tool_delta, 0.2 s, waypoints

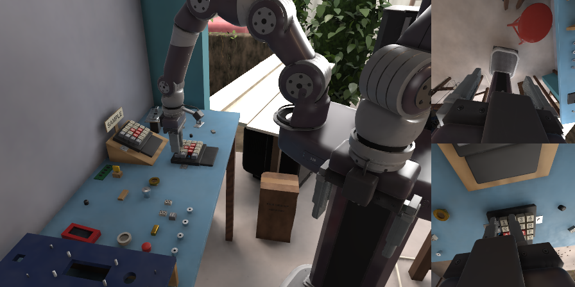R -137 538 848, 0 100 -1, 19 0 98, 28. L 199 335 305, 0 100 0, -72 0 69, 94. Base. Camera 585, -1 53 85, 100 1 0

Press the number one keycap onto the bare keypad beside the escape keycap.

R500501496 L500500500 B500500500
